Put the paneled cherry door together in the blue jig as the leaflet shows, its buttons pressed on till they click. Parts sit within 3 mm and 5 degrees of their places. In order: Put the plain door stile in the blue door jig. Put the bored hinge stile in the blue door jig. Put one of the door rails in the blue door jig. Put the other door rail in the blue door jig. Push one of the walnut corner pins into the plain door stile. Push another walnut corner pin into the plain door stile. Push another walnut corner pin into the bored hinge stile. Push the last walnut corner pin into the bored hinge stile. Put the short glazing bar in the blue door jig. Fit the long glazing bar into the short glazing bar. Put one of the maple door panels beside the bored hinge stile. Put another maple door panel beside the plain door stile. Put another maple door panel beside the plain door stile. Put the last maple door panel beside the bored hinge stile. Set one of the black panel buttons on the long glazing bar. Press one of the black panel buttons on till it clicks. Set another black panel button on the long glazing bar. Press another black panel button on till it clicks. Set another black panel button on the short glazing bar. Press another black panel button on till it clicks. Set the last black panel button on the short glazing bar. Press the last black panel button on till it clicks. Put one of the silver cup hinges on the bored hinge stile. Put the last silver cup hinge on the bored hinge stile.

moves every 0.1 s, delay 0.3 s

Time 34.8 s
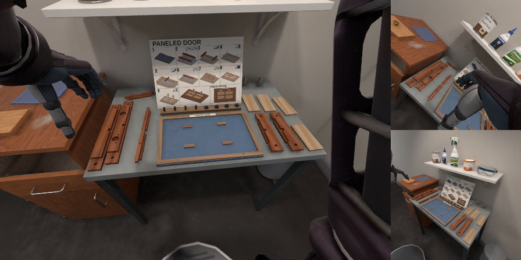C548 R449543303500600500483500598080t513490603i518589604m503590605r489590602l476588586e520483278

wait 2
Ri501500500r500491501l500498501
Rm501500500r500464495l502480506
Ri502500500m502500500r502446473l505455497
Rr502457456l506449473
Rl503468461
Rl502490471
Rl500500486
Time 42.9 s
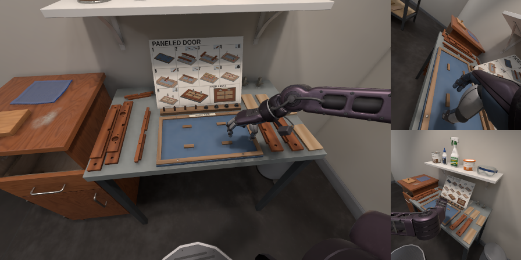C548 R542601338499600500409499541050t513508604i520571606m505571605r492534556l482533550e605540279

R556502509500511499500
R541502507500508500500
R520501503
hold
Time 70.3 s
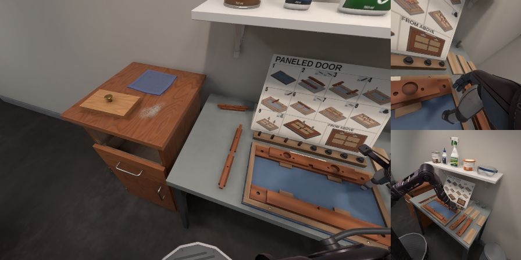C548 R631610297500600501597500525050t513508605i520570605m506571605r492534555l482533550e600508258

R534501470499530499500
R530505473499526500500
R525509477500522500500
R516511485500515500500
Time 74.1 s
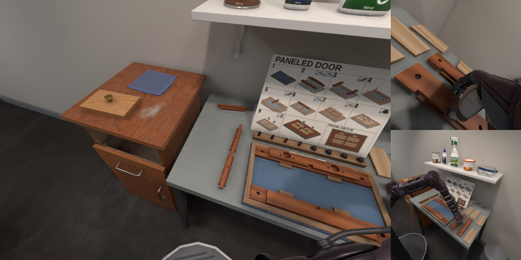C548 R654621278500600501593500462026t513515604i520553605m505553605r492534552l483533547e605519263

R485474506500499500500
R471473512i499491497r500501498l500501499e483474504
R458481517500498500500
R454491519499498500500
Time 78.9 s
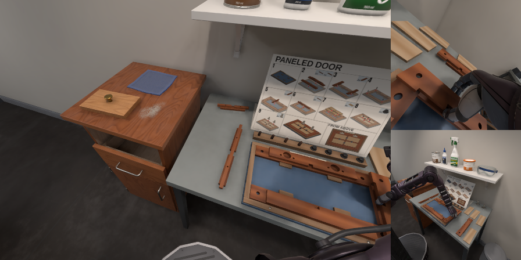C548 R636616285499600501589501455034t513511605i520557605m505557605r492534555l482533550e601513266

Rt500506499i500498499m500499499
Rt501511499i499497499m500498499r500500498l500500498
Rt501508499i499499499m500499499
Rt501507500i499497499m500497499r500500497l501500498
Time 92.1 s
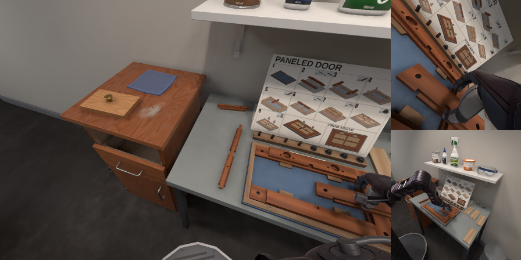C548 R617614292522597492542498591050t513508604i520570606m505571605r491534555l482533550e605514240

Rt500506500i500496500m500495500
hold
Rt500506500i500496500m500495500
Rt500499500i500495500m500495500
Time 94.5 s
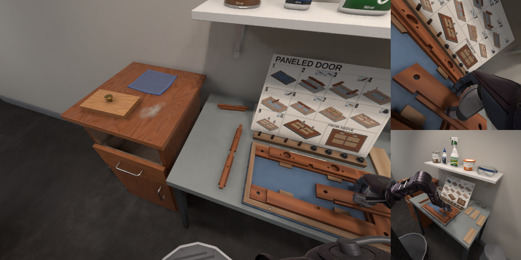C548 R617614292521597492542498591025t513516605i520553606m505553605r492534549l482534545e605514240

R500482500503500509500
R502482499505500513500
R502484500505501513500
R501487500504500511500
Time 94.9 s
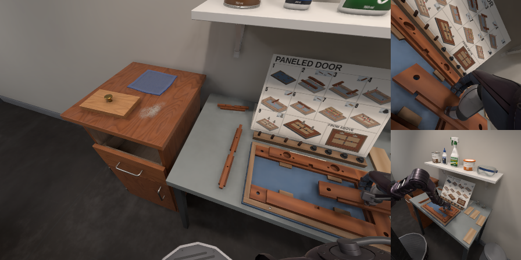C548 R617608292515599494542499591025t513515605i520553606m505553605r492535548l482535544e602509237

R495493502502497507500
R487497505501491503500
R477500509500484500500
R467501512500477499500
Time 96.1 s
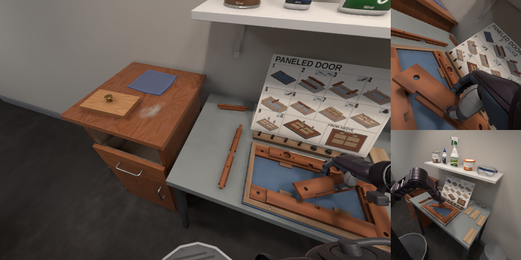C548 R590605302500600500475500597025t513515605i520553606m505553605r492535548l482535544e602509239

R458502516500470500500
R458502516500471501500
R458503515500471501500e499511535
R459504515501471500500
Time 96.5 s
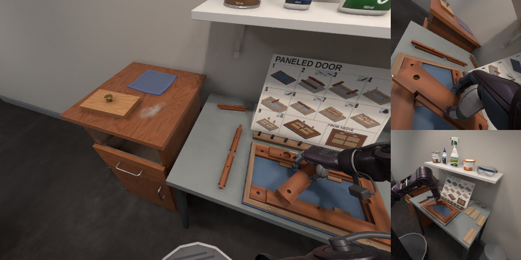C548 R574606308501600500439500579024t513515605i520553606m505553605r492535548l482535544e603510252

R461507514501472500500
R466511513500476500500
R475514510500483501500
R485514506501490501500
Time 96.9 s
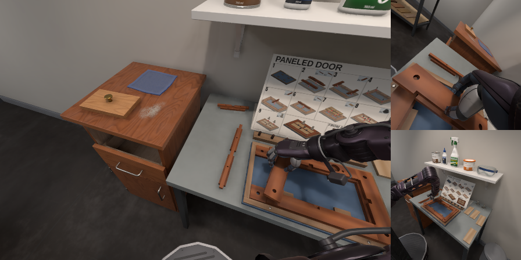C548 R558608314501600500413500549024t513515605i520552606m505553605r492535548l482535544e601514267

R494509502
R498504500500499500500
hold
hold
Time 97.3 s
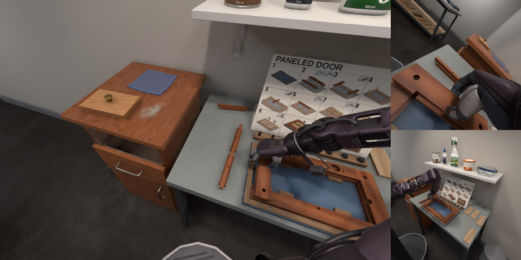C548 R551613316500600500406500534025t513515605i520552606m505553605r492535548l482535544e600520276

hold
R498500500500501499500
R497501501499502497500
R496502501498503497500
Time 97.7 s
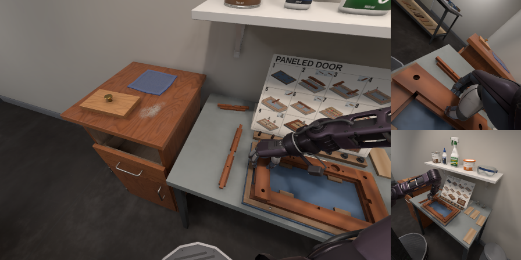C548 R551613317500600500406500534025t513515605i520552606m505553605r492535548l482535544e600520276

R497502501498502497500
R498505500
R499508500
R499509500500501500500
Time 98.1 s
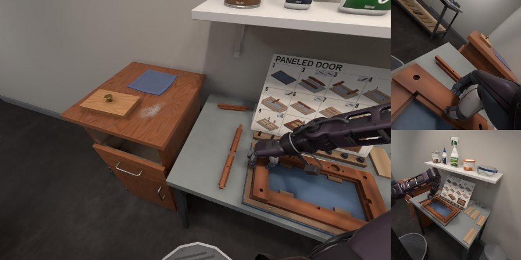C548 R551614317503600498407504536025t513515605i520552606m505553605r492535548l482535544e597518279

R499508500
R499505500
hold
R500500499
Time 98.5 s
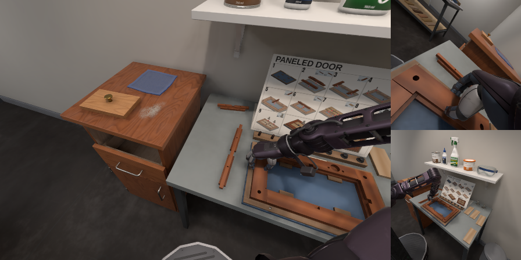C548 R550617317504600497407504537024t513515605i520552606m505553605r492535548l482535544e597519281

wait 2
Rt500508499i500495499m500496499
Rt501500500i500500501m500499500
Rt500498500i500502500m500502500
Rt500496500i499504500m500504500
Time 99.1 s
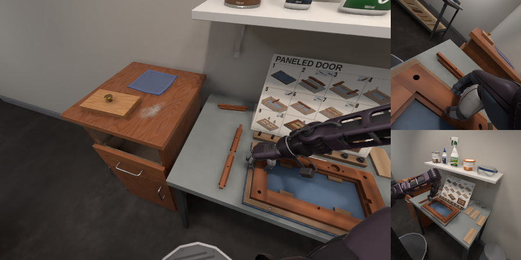C548 R551618317504600497407504537027t513514605i520553606m506554605r492535548l482535544e597520281

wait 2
R499500500
hold
R499495500
R499487500
R502480508501503501500t500514500i501497499m500496500r500498508l501498507
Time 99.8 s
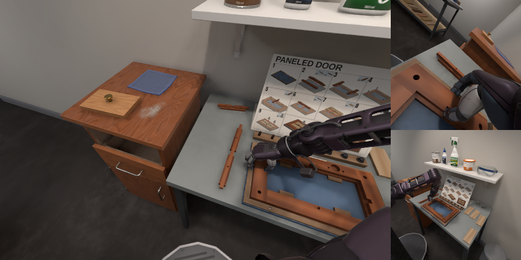C548 R551618317504600497407504537033t512512605i519557606m506557605r492535548l482535544e597520281

R507477524502509503500t500507500i501495499m500498500l501498506
R513482539503514503500t501511498i500493498m500495498r500499504l500499503
R517490549502518502500t500504500i500499500m500499500r500500502l500500502
R518497554501520501500t500507499i500499500m500498500l500500501
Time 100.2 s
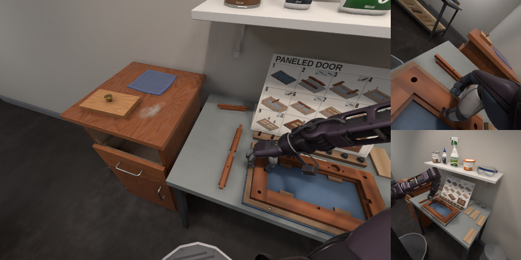C548 R551613319503600498408503540026t513517605i520555606m506556605r492534552l482533547e597517279

R517499555500520500500t499502501i500503501m500501501
R516500550501518500500t500503500i500499500m500498500
R513502543501516500500t500500501i500501500m500501500
R510504532501512500500i500501500
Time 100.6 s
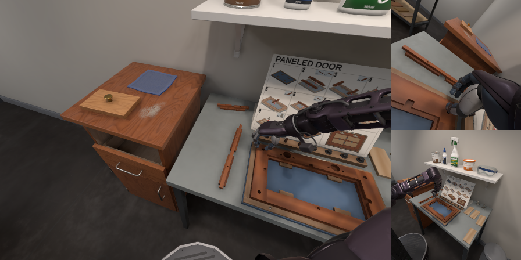C548 R558609338500600500420500560015t513525604i520552605m506553605r492533555l482533550e595519284

R506505520500508499500
R503504510501505499500
R500502504t500500499
hold
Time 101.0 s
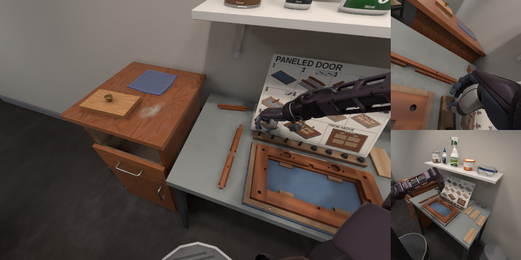C548 R563610354499600500433500575016t513525605i520553605m506554605r492533555l482533550e591522291

R500500499500500500500
hold
hold
R499505499
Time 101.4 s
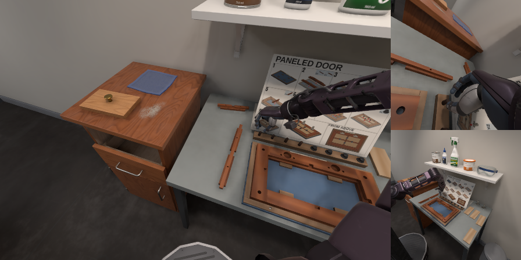C548 R564611356500600500436500577016t513525604i520554605m506554605r492533555l482533550e590522292

R499511499500499500500
R500514499
R500512499t500504500i500495500m500496500
R499507499
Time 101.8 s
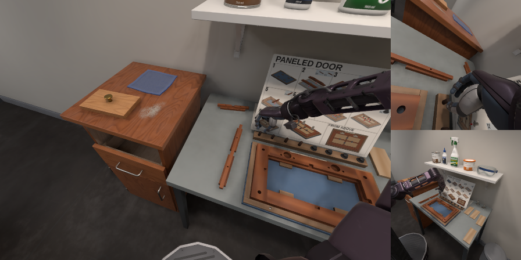C548 R564613356500600500436500577016t513525604i520554605m506554605r492533555l482533550e591524292

Ri500495500m500496500
Rt500503500i500495500m500495500
Rt500503500i500495500
Rt500503500i500494500m500495500
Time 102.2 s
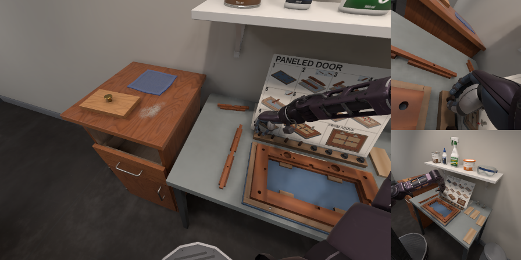C548 R564617356500600500435500576009t513528604i520549605m506551605r492533555l482533550e591527293

Rt500499500i500499499m500497500
Rt500504499i499497499m499498499
Rt501507498r500500498l501500498
hold
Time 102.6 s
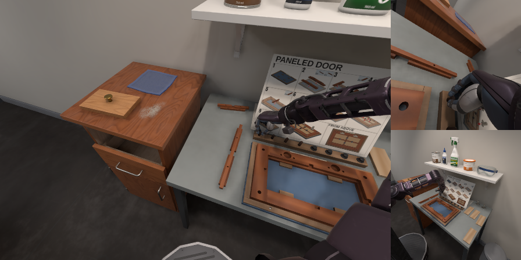C548 R564617356500600500435500576004t513529605i520545606m506547606r492533555l482533550e591527293

Rt500505499r500500497
R499498499i499496498m500498499l500500498
R499495499r500501498
R499487499l500501499
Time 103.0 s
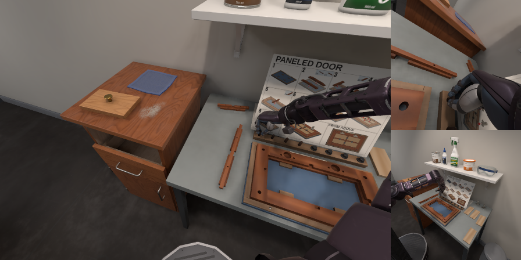C548 R564617356500600500435500576003t513531604i520546606m505547605r492533554l483533548e591527293

R499480497500499500500
R496472487500494500500
R492469474500487500500e509480477
R487475459500480500500t501505498m500497499r500501499l500500499
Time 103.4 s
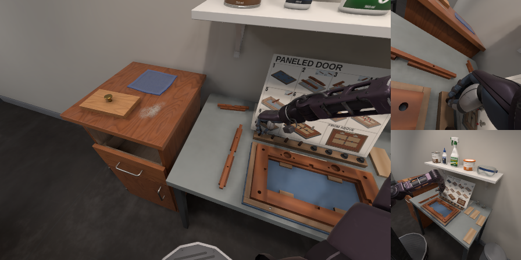C548 R564614355500600500435500576003t512530605i520545605m505547605r492534551l482533547e591523292

R485485448500475500500t501506498
R484494443500472500500
R483498442500470500500r500500499
R483500442499470500500
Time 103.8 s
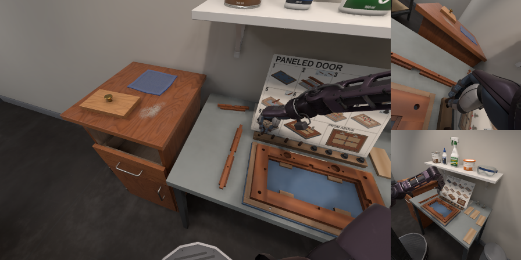C548 R561604344500600500422500562002t512530604i520545605m505546605r492535551l482534546e595517282

R483500442499470500500
R483500444499471500500
R483500445499472499500
R486501452499476499500
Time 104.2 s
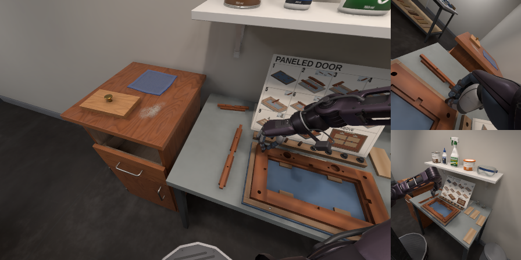C548 R554603322500600501404499528002t512530604i520545605m505546605r492535550l482534546e600515273

R488503461500480500500
R492505474500486500500
R495506484499491500500
R497504493499496500500
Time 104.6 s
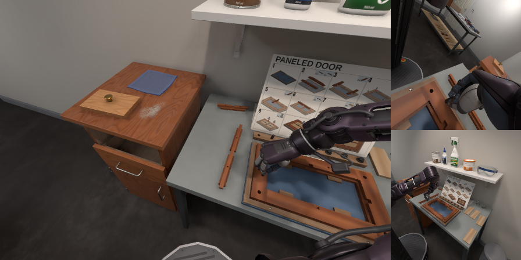C548 R549603303500600501400500493002t512530604i520545605m505546605r492535550l482533546e600513269

hold
hold
hold
R498503499501500500500
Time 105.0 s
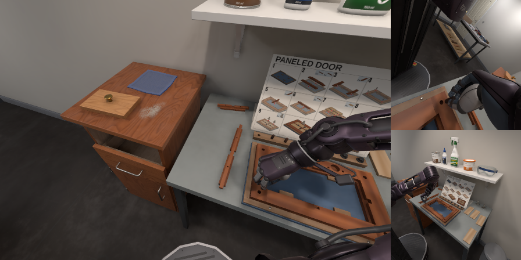C548 R547605297500600500402500482002t512530604i520545605m505546605r492535550l482533546e600514269

R497507498503500500500
R498510498
R499510499
R499510500
R499509500
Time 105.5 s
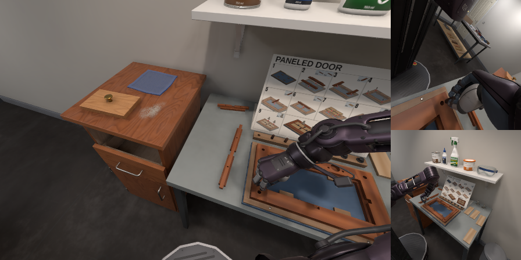C548 R547607296500600503402500482002t512530604i520545605m505546605r492535550l482533546e600515270

R499508500
R499506500
hold
hold
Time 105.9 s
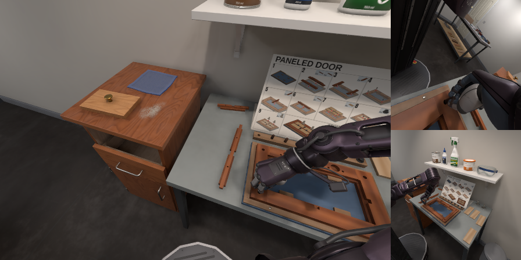C548 R547611296500600503402500482002t512530604i520545605m505546605r492535550l482533546e601517272

hold
R499505500
R499510500
R499510500
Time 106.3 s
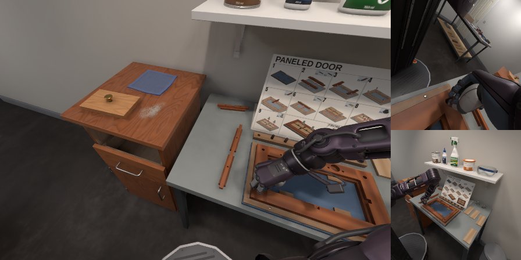C548 R547612296500600503402500482002t512530604i520545605m505546605r492535550l482533546e601518273

R499506500t500504499i500498500
Rt500502500i500499500m500499500
Rt500499500i500501500m500501500
Rt500497500i500504500m500504500
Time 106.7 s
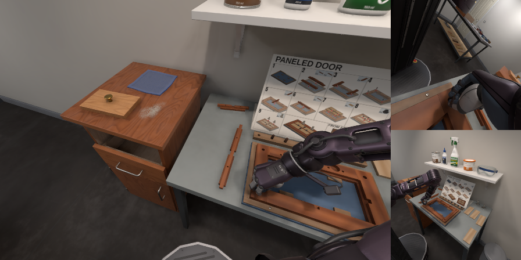C548 R547615296500600503402500482002t512530604i520545605m505546605r492535550l482533546e601520275

Rt500496500i500505500m500505500
Ri500504500
Ri500503500
Rt500498500i500502500
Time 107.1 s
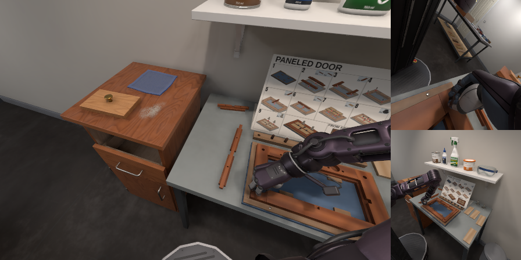C548 R547615296500600503402500482006t512528604i520546605m505549605r492535550l482533546e601520275

R499499499
R499492499
R501484503500501500500i500503500m500502500r500500501l500500501
R508484518499507500500i500503500r500499502l500499502
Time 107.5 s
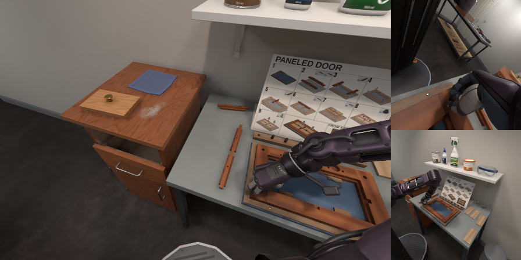C548 R547615296500600503402500482012t512525604i520550605m505552606r492535550l482533546e601520275

R517488534497514500500r500499504l500499503e505503493
R522495545497518500500r500499504l500500503e506510498
R524498549499520500500r500500502
R525500550500520500500r500500502
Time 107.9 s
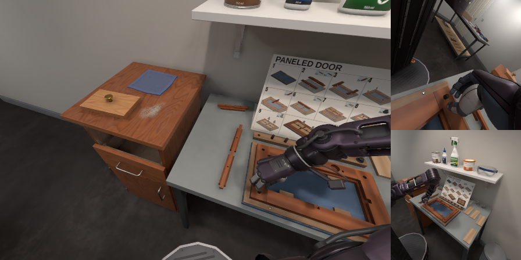C548 R550610303500600501400500491015t512525604i520553605m505553606r492534552l482533547e602518272

R525499549501520500500
R525500549500520499500
R525500549500521499500
R524500549501520499500
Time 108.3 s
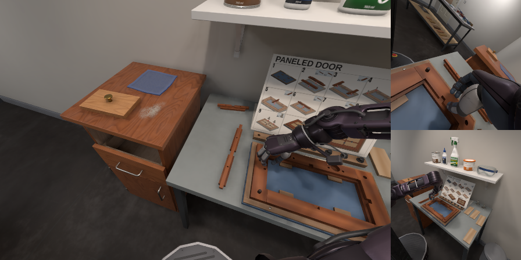C548 R560609322499600500402499518016t512525604i520553605m505553606r492534555l482533549e603523274

R523500547501519500500
R521501542501517500500
R517502534501514500500
R511504523501510499500
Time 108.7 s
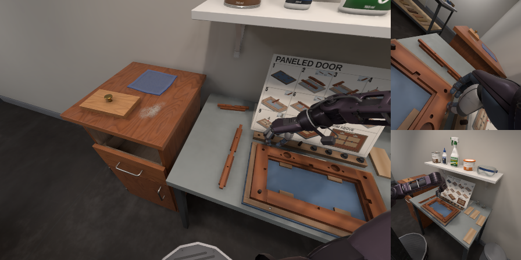C548 R570609341500600500410500543016t512525604i520553605m505553606r492534555l482533549e600526281

R506505514501506499500
R502504506
R501501501500501500500
R500500499
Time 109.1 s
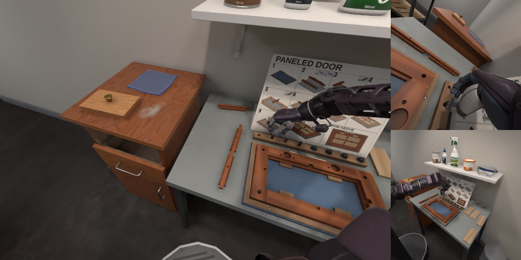C548 R575611350500600500417500556016t512525604i520553605m505553606r492534555l482533549e598529285

hold
hold
R499505499
R499511498
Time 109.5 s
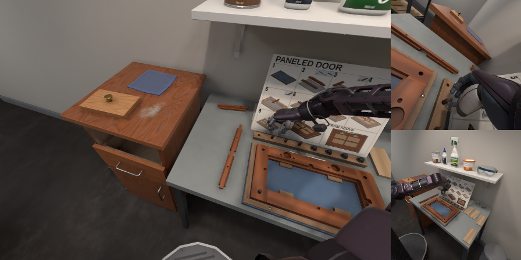C548 R576611352500600500418500557016t512525604i520553605m505553606r492534555l482533549e598530286

R499514498
R499512499
R499507499
hold
hold
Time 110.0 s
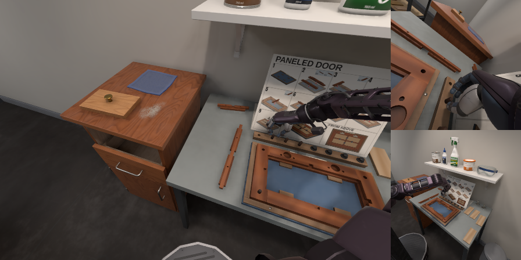C548 R575616351500600500418500557016t512525604i520553605m505553606r492534555l482533549e598533287

Rt501505500i500495500m500495500
hold
Rt500505500i500495500m500494500
Rt500505500i500495500m500494500
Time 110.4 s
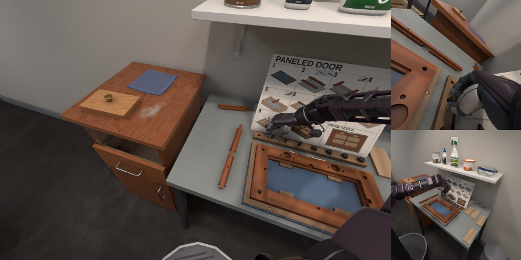C548 R575617351500600500418500557014t512526604i520552605m505553606r492534555l482533549e598533288

Rt500504500i500495500m500494500
Rt500499500i500494500m500499499
Rt500505498i499498499m500498498
Rt501508497i499498498m500497498r500500498l501500499
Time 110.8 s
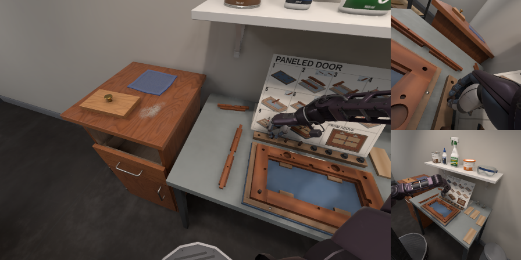C548 R575617351500600500418500557003t513530605i520547606m505546606r492534555l482533549e598533287

Rl501500498
Rt501505498i499499498m500497499r500500497
Rt500504499l500500498
R499498500r500500498
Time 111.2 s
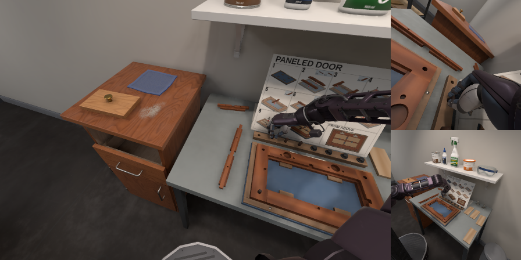C548 R575617351500600500418500557002t513531604i520546606m505546606r492534554l482533549e598533287

R499495500r499501498
R499487499
R500480497
R505472489
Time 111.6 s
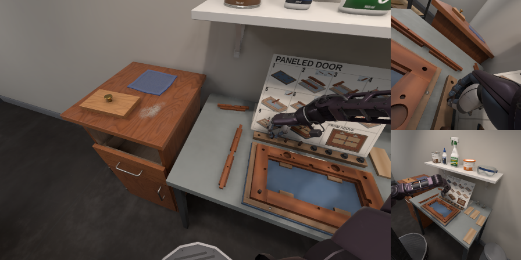C548 R575616351500600500418500557002t513531604i520546605m505546606r492534552l482533547e598533287

R512469477
R520474464
R524484454t499506498i500497499l500501499
R526494449500500500500
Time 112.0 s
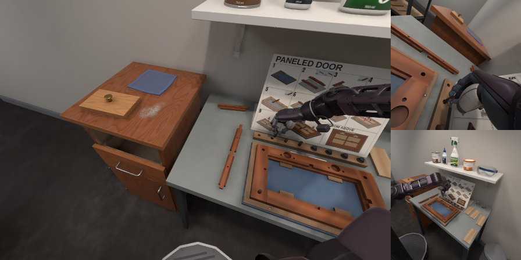C548 R578607347500600500418500557002t513531604i520546605m505546606r491534551l482533547e600526281

R526499448r500501499
R527500448
R527500448
R528500448
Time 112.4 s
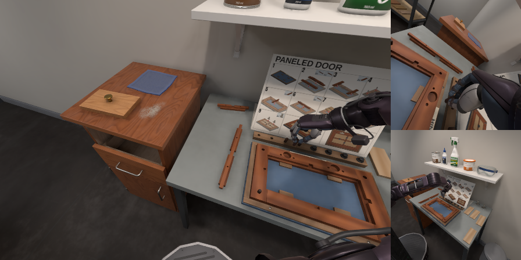C548 R588603329500600501418499557002t513531604i520546605m505546606r491535551l482534546e606522263

R528500449
R528500449
R528500448
R528500449
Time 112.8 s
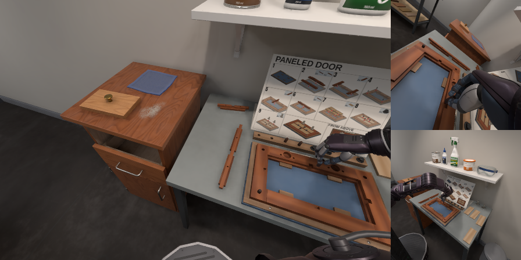C548 R599603310499600501418499557002t513531604i520546605m505546606r491535550l482534546e607517249

R528499449
R527500450
R525500453
R522501460
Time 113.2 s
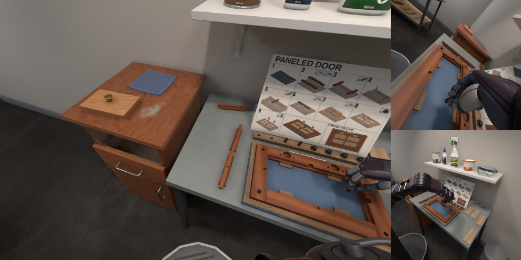C548 R610603290499600501418499557002t513531604i520546605m505546606r491535550l482534546e605515237

R518502467
R512504478
R507505487
R503504495
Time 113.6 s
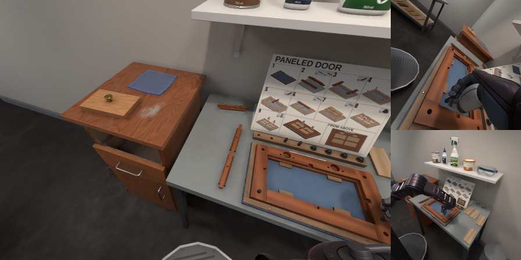C548 R619604273500600501418499557002t513531604i520546605m505546606r491535550l482534546e604515230

hold
R499500500
hold
hold
